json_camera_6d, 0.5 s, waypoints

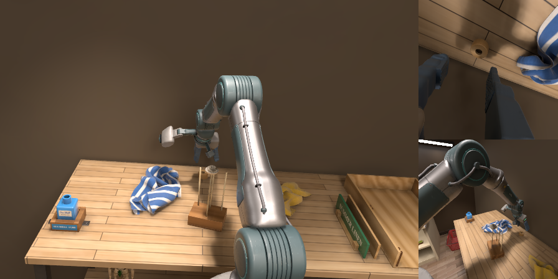R -45 76 1566, -16 59 79, -98 0 -20, 64. Base. Camera 853, 8 -90 -44
{"arm": {"position": [-0.045, 0.076, 1.566], "rotation": [0.120, 0.807, -0.578, -0.980, 0.003, -0.199], "gripper": 0.064}, "base": [0.000, 0.000, 0.000]}

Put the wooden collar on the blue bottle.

{"arm": {"position": [-0.046, 0.139, 1.614], "rotation": [0.121, 0.804, -0.582, -0.980, 0.003, -0.198], "gripper": 0.064}, "base": [0.000, 0.000, 0.000]}
